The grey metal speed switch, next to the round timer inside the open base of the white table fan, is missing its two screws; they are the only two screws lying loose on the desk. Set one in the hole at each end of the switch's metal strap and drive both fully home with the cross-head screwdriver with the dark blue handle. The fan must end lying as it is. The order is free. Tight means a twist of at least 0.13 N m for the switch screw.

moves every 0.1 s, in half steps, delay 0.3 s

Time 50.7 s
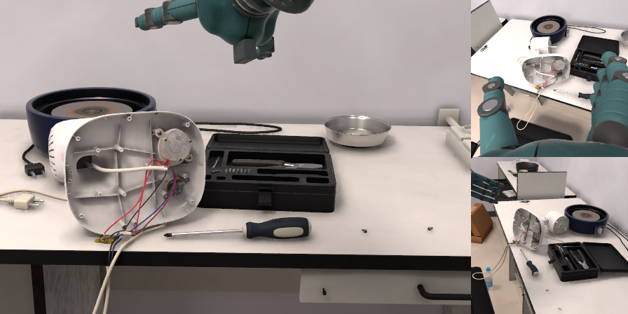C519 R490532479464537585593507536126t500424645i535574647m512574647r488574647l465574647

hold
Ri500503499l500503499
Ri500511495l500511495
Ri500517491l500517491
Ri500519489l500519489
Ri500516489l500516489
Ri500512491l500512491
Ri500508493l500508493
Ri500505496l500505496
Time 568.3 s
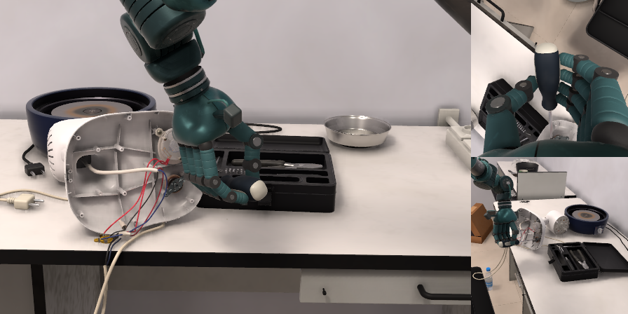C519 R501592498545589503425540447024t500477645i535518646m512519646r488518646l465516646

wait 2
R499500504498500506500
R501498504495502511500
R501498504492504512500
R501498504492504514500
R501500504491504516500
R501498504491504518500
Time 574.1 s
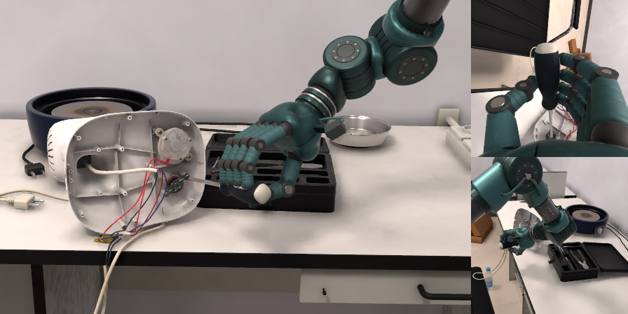C519 R504593499442564450435426482024t500477645i535518646m512519646r488518646l465516647

R494496498517492469500
R496496499517492469500
R496496499519492470500
R494496498519492470500
R493496496519492468500
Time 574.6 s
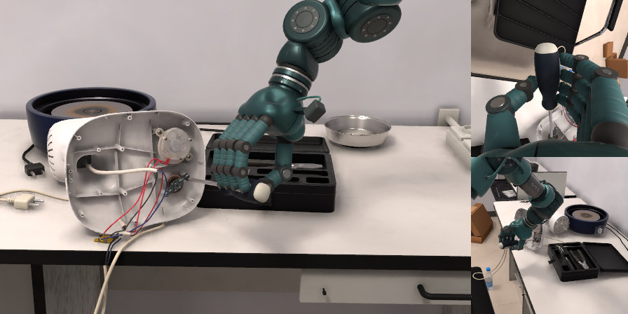C519 R504592499466584458419451467024t500477645i535518646m512519646r488518646l465516647

R495498496519492468500
R495498496519492470500
R495498496519492470500
R494500498519492470500i500488496l500490496
R492500498519492468500
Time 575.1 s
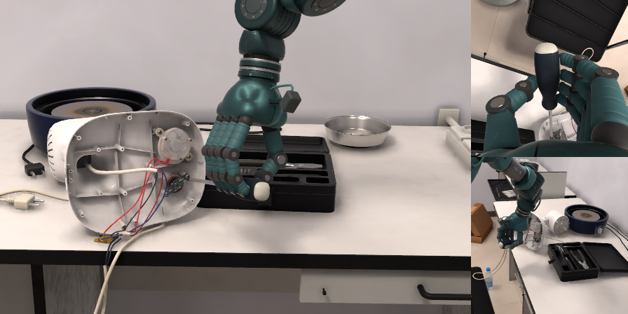C519 R503592499494596471413481455024t500477645i535518646m512519646r488518646l465516647

R493500496519492468500
R495500496519492470500
R495502496519492470500
R495502496519492468500
R493504496519490468500
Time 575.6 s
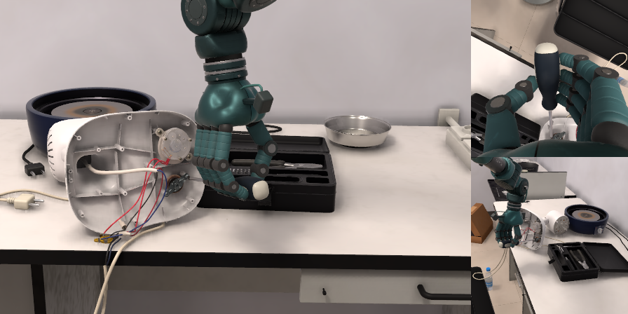C519 R502592498521597487415512449024t500477645i535518646m512519646r488518646l465516647

R495504496519492470500
R497502495512494480500
hold
hold
R499502502501500498500
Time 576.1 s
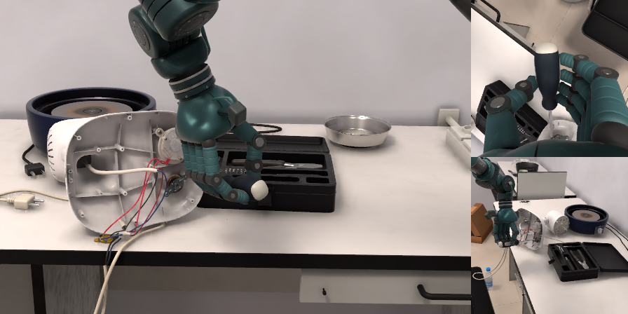C519 R501592498544590503425539447024t500477645i535518646m512519646r488518646l465516647

hold
hold
R500500500
hold
R501498502
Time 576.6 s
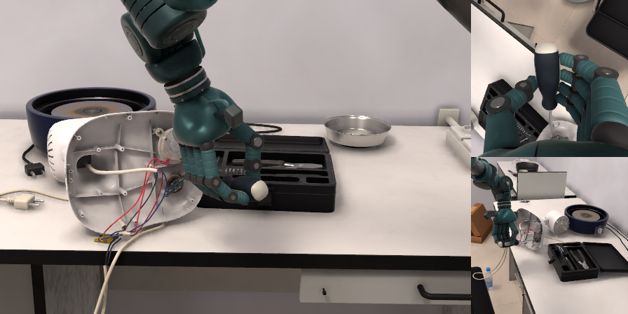C519 R501592498545589503425540447024t500477645i535518646m512519646r488518646l465516647

hold
R501498502
R499498502
R499500504
hold
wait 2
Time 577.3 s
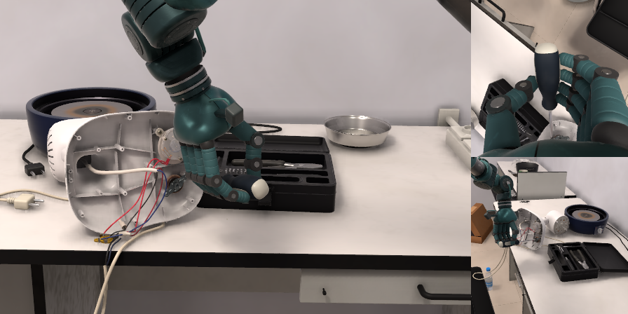C519 R501592499545589503425540447024t500477645i535518646m512519646r488518646l465516647

R499498502496502507500
R501498502492504512500
R503498505491504516500
R501500504491504518500
R501500504491504518500
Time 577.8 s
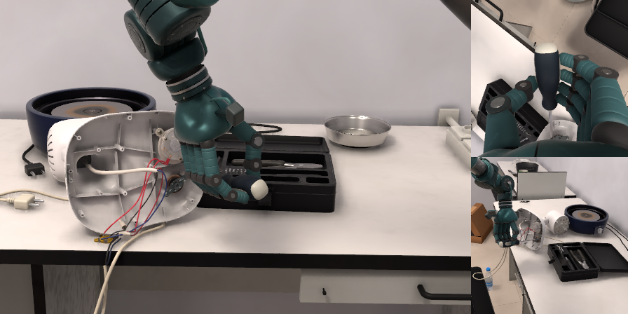C519 R501592499542591501423536447024t500477645i535518646m512519646r488518646l465516647

R501498504491504516500
R501500504491504516500
R501498504492504514500
R499498502
R499500502497502503500
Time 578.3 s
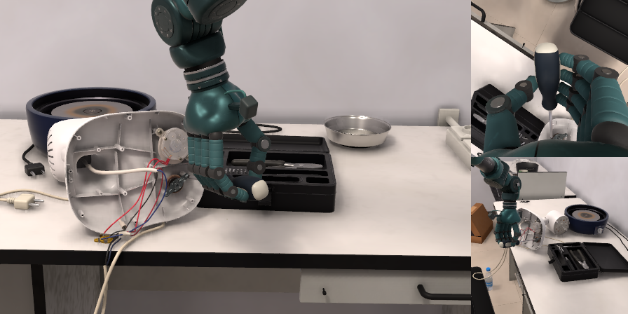C519 R502592499527596491417519448024t500477645i535518646m512519646r488518646l465516647

hold
R499500502
hold
R499500502499500504500
R499500502496502507500
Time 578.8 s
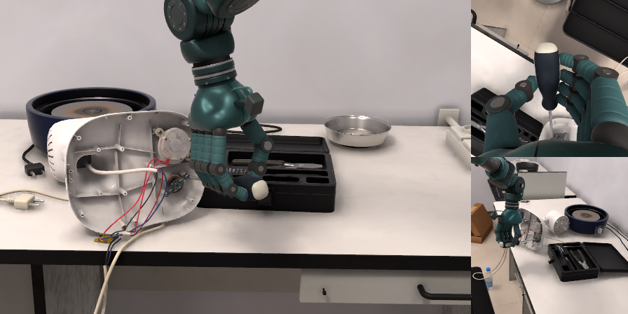C519 R502592499524596489416516448024t500477645i535518646m512519646r488518646l465516647

R501500504493504510500
R503500505492504514500
R503500505491504516500
R501498504491504518500
R501500504491504518500
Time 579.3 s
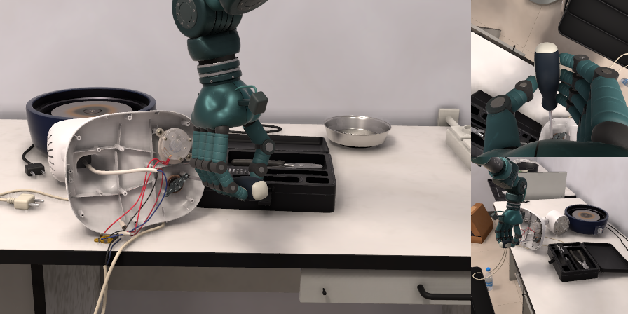C519 R502592499518597485414508450024t500477645i535518646m512519646r488518646l465516647

R503500505489504518500
R503500505489504518500
R503500505491504518500
R501500502491504516500
R501502502492504514500
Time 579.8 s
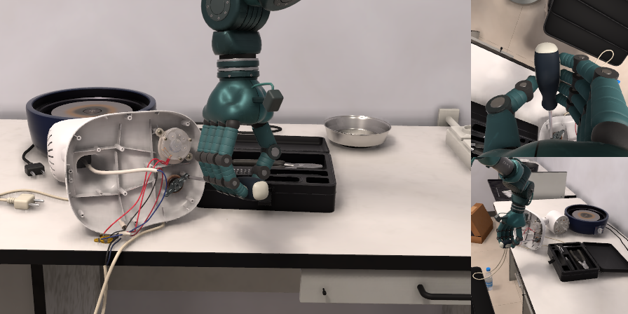C519 R502592500502597476413490453024t500477645i535518646m512519646r488518646l465516647

R501502502492504512500
R501500502492504512500
R501500504493502510500
hold
R499500502
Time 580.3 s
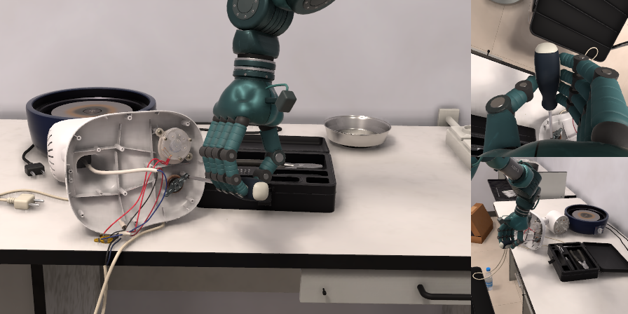C519 R503592500489595470413477457024t500477645i535518646m512519646r488518646l465516647

hold
hold
R499500502496502505500
R501502502495504511500
R501502502494504513500
R501500502492504512500
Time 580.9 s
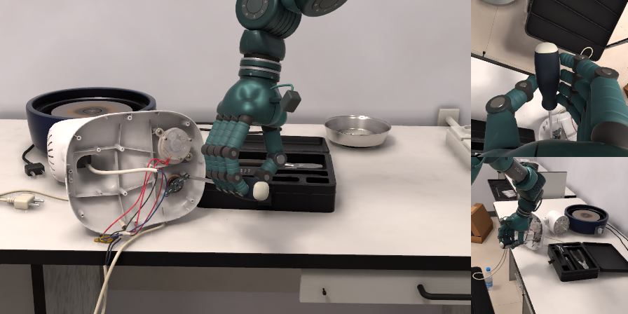C519 R503592500486593467414472458024t500477645i535518646m512519646r488518646l465516646

R501500502492502512500
R501502504492502512500
R501502502492504512500
R501502502492504512500
hold
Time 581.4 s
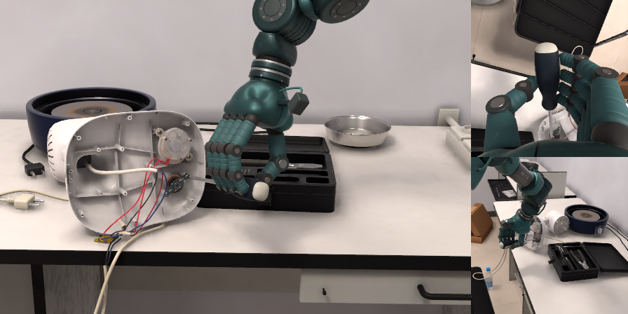C519 R503592500476590463416462462024t500477645i535519646m512519646r488518646l465516646

hold
hold
hold
hold
hold
R501498502
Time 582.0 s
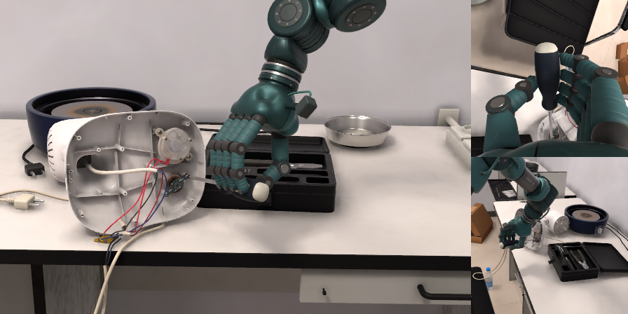C519 R503592500469586460418455465024t500477645i535518646m512519646r488518646l465516646

R502498501
R503498497
R504498495
R504498495
R502498494
R502500494
R502500494m500487495r500489496l500489496
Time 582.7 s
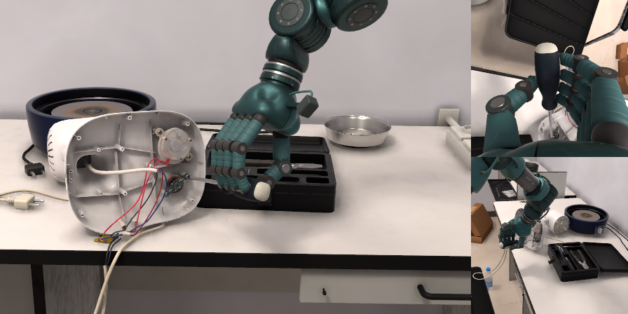C519 R504592499469586460418455465024t500477645i535518646m512519646r488518646l465516646

hold
hold
hold
R496500499507498490500
R493500496514496479500
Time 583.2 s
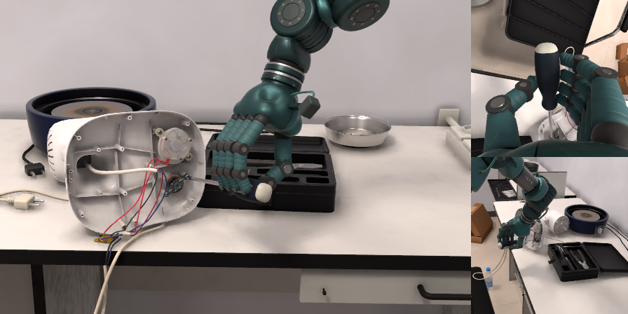C519 R504592498469586460418455465024t500477645i535518646m512519646r488518646l465516646

R489498495518496474500
R491500495518498474500
R491502495518498474500
R491502493518496472500
R491500495520496472500
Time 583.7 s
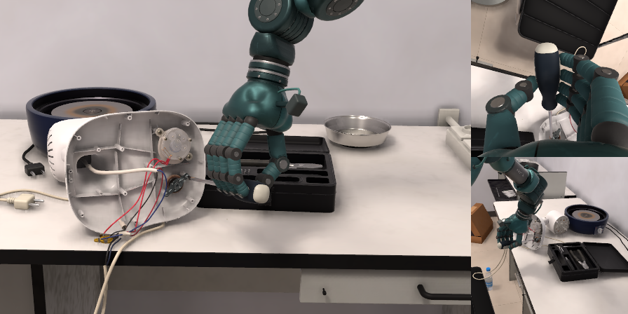C519 R503593497487595470412475459024t500477645i535518646m512519646r488518646l465516646

R491502495520496474500
R491502495518496472500
R491504495518496472500
R491504495518496472500
R491506495518498472500
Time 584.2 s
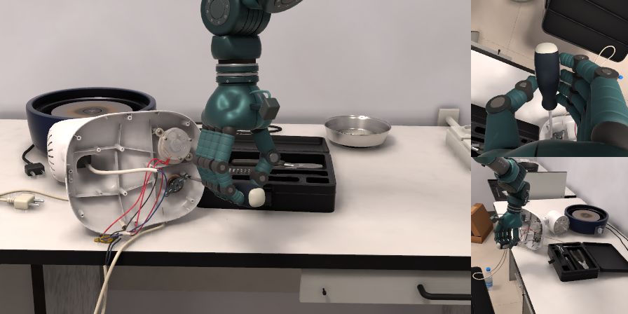C519 R501593497512598486411504455024t500477645i535518646m512519646r488518646l465516646

R491508493518498472500
R493506496518496474500
R497504497511496482500
R497502497506498493500
R500500500
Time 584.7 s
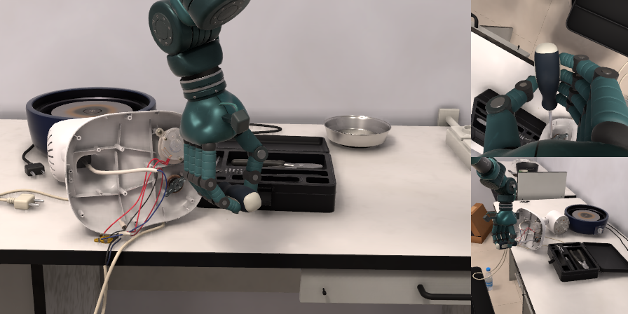C519 R500595496533595499416529455024t500477645i535518646m512519646r488518646l465516646

R500500500
hold
hold
R499500504
hold
R499502504
